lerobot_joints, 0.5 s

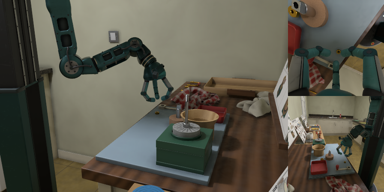R joints -16 -2 114 -32 -74 -138, 442 32 83, 14 -6 -99, -88 45 -15, 30, tips 0 -24 136, 19 11 136, -20 12 136. Torso joints 825. Base. Camera 411 -966 380, -3 96 -27, 100 2 -2
{"j1.pos": -16.0, "j2.pos": -2.2, "j3.pos": 113.7, "j4.pos": -31.7, "j5.pos": -74.0, "j6.pos": -138.5, "grip.pos": 20, "thumb_x.pos": 0.0, "thumb_y.pos": -23.5, "thumb_z.pos": 136.5, "index_x.pos": 19.4, "index_y.pos": 11.2, "index_z.pos": 136.4, "middle_x.pos": -20.3, "middle_y.pos": 11.7, "middle_z.pos": 136.1, "t1.pos": 825.0, "forward.pos": 0.0, "left.pos": 0.0, "turn_left.pos": 0.0}

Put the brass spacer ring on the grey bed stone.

{"j1.pos": -16.2, "j2.pos": 1.6, "j3.pos": 105.3, "j4.pos": -25.4, "j5.pos": -75.8, "j6.pos": -140.6, "grip.pos": 20, "thumb_x.pos": 0.0, "thumb_y.pos": -23.8, "thumb_z.pos": 136.3, "index_x.pos": 19.4, "index_y.pos": 11.8, "index_z.pos": 136.5, "middle_x.pos": -20.4, "middle_y.pos": 11.5, "middle_z.pos": 136.6, "t1.pos": 825.1, "forward.pos": 0.1, "left.pos": 0.0, "turn_left.pos": 0.0}
